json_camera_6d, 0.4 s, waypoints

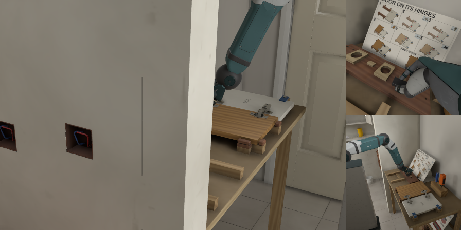R 12 67 1692, -21 98 5, -89 -21 41, 7, tips 15 31 124, 17 62 126, 7 44 63. Base. Camera 825, 2 -91 -41
{"arm": {"position": [0.012, 0.067, 1.692], "rotation": [-0.413, -0.040, -0.910, -0.887, -0.209, 0.412], "gripper": 0.007, "thumb": [0.015, 0.031, 0.124], "index": [0.017, 0.062, 0.126], "middle": [0.007, 0.044, 0.063]}, "base": [0.000, 0.000, 0.000]}

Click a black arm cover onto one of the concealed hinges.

{"arm": {"position": [-0.044, 0.030, 1.686], "rotation": [-0.423, -0.036, -0.906, -0.883, -0.207, 0.420], "gripper": 0.000, "thumb": [0.018, 0.053, 0.116], "index": [0.019, 0.041, 0.117], "middle": [0.007, 0.045, 0.063]}, "base": [0.000, 0.000, 0.000]}
